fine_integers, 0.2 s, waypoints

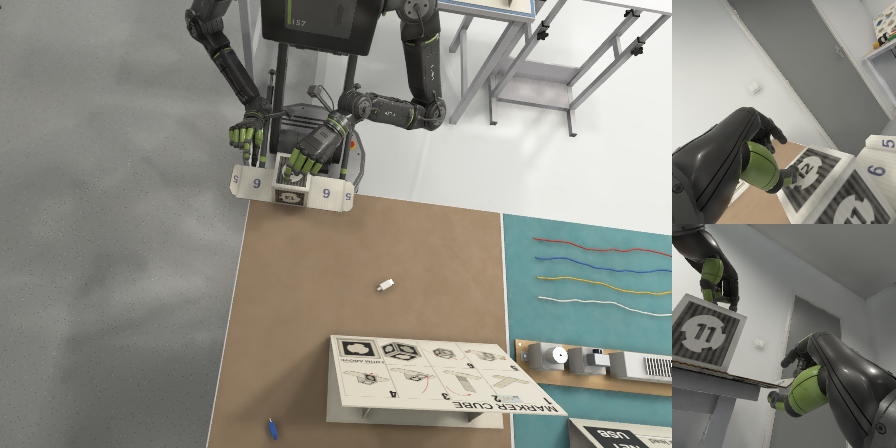R 359 -134 12, 98 13 -15, 18 -24 95, 24, tips 15 20 125, 15 74 126, 6 44 74, -10 41 66, -21 39 60. L 442 -9 127, 55 -36 -76, -64 40 -66, 20, tips 15 -23 124, 15 -73 125, 6 -43 74, -10 -40 66, -21 -39 59. Base. Camera 936 32 1101, -36 7 -93, -10 99 12
35921,-13355,1192,14739,12911,13974,2377,1534,1996,12463,1534,7370,12554,580,4376,7449,-982,4056,6628,-2143,3864,5963,44230,-889,12684,-12870,23362,-8769,2024,1540,-2295,12356,1500,-7303,12541,630,-4336,7398,-1004,-4007,6577,-2144,-3936,5948,0,0,0

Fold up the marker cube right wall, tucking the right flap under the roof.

37964,-13442,1159,14682,12956,13903,2374,1544,1987,12464,1516,7279,12550,619,4342,7417,-986,4056,6578,-2122,3859,5966,44249,-868,11957,-12918,23419,-8650,3967,1537,-299,12456,1475,-7299,12491,625,-4339,7441,-1022,-4007,6619,-2067,-3936,5913,7,8,-2
